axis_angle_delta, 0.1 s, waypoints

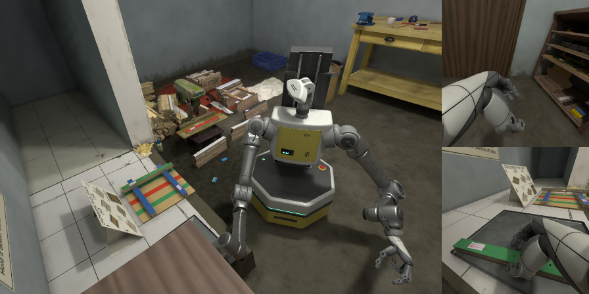R 769 -397 40, 54 -25 -80, -41 -91 1, 40, tips 14 23 134, 26 78 136, 7 79 136, -11 43 71. L 636 387 157, 58 -46 -67, -62 -79 0, 50, tips 13 -17 134, 25 -84 135, 7 -84 136, -11 -44 71. Base. Camera 1228 -62 1159, -75 -26 -61, -28 96 -5

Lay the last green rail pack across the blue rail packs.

right position: 0.0 0.0 -1.0; rotation: -0.83 -0.26 -0.50 0.8; gripper: 4.0; thumb: 0.0 0.0 0.0; index: 0.0 0.1 0.0; middle: 0.0 0.0 0.0; ring: 0.0 0.0 0.0
left position: 0.1 0.0 0.0; rotation: 0.58 0.46 -0.67 0.8; gripper: 5.0; thumb: 0.0 0.0 0.0; index: 0.0 0.0 0.0; middle: 0.0 0.0 0.0; ring: 0.0 0.0 -0.1
base: 0.0 0.0 0.0
